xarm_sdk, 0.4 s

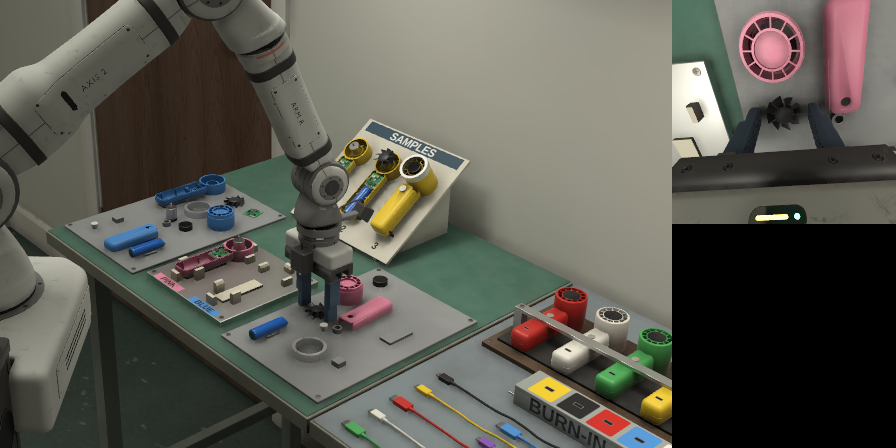R 306 -448 15, 0 0 -100, -75 -66 0, 53. Base. Camera -1230 -451 942, 89 -1 -45, 0 -100 2
arm.set_servo_cartesian([305.6, -448.4, 15.1, -180.0, 0.0, -48.5])
arm.set_gripper_position(406)
base.move(0.0, 0.0, 0.0)

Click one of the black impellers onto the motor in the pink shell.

arm.set_servo_cartesian([305.7, -448.5, 14.7, -180.0, 0.0, -48.5])
arm.set_gripper_position(275)
base.move(-0.1, 0.0, 0.0)
